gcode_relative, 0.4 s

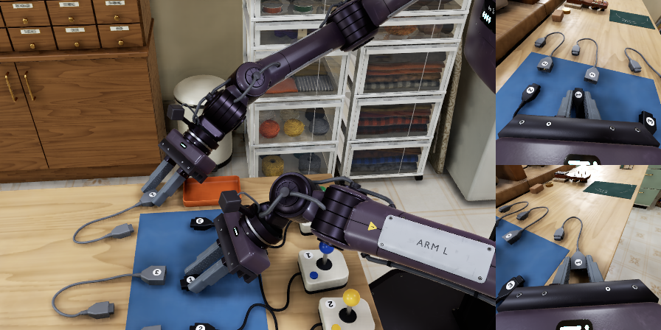R 705 -22 16, 69 44 -57, 54 -84 0, 29. L 625 186 18, 76 14 -63, 18 -98 0, 21. Camera 582 693 648, -6 -78 -62, -100 8 0

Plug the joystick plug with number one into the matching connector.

T1 G91 G1 X-0.9 Y3.0 Z18.9 A6.8 B4.2 C-3.7 S0.0
T2 G91 G1 X0.6 Y-6.1 Z19.9 A-7.2 B1.3 C1.4 S0.0
